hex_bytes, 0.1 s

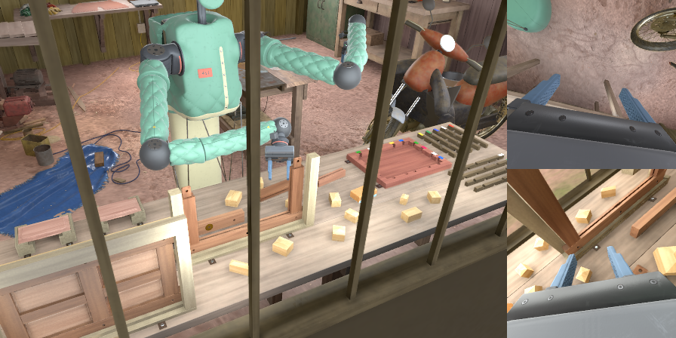R 93 904 1373, -5 57 -82, -99 6 10, 57. L 518 756 2231, 0 100 0, 86 0 51, 110. Base. Camera 1038, 0 54 84, 100 0 0

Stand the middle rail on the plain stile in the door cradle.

7D08237DD78C7F28787A7800800800800800800000800800800
